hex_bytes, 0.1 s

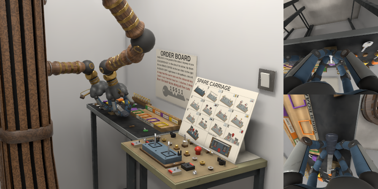R -102 553 1947, 30 93 19, -89 21 40, 36, tips 0 -30 175, 26 8 175, 4 26 177, -25 -6 176. L -191 561 2050, 43 90 13, -82 32 48, 10, tips 0 9 178, 11 -2 179, -1 -20 180, -21 1 180. Base. Camera 598, 0 23 97, 100 0 0

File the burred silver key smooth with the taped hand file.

82C7DB7FE800800800E428008008008008008008008008008008008007FE804801800800800FFF800800800800800800800800800800800800800800800
